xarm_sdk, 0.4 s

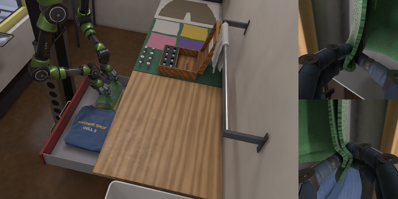R 299 -80 807, 65 11 -75, 74 13 66, 0, tips 0 -10 146, 12 5 147, -12 4 147. L 307 80 806, 65 -8 -75, -75 9 -66, 0, tips 0 15 145, 12 -3 145, -12 -2 146. Base. Camera 769 -1338 2128, -9 70 -71, 97 22 9
right.set_servo_cartesian([299.3, -80.4, 806.6, 138.8, 0.2, 99.6])
right.set_gripper_position(0)
right.move_thumb(0.0, -9.8, 146.1)
right.move_index(11.5, 4.9, 146.8)
right.move_middle(-11.5, 4.3, 147.0)
left.set_servo_cartesian([307.5, 80.1, 806.3, -138.8, 0.2, -96.9])
left.set_gripper_position(0)
left.move_thumb(0.0, 14.9, 144.7)
left.move_index(11.5, -2.9, 145.2)
left.move_middle(-11.5, -1.5, 146.2)
base.move(0.0, 0.0, 0.0)

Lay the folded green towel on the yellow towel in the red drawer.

right.set_servo_cartesian([266.2, -76.4, 787.5, 134.4, 0.1, 97.1])
right.move_thumb(0.0, 17.5, 130.4)
right.move_index(11.5, -16.1, 135.5)
right.move_middle(-11.5, -16.6, 135.6)
left.set_servo_cartesian([283.0, 83.9, 787.2, -134.4, 0.0, -99.6])
left.move_thumb(0.0, -9.3, 132.3)
left.move_index(11.5, 14.0, 135.9)
left.move_middle(-11.5, 18.2, 135.2)
base.move(0.0, 0.1, 0.0)
